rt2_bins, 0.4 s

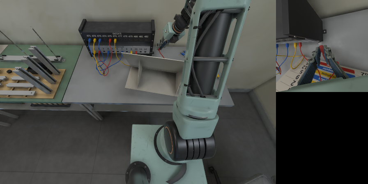R 611 7 903, 33 30 -89, 22 -95 -24, 13. Base. Camera -14 136 1405, 49 1 -87, 3 -100 0

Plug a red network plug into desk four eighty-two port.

0 113 159 142 106 131 108 255 128 128 128
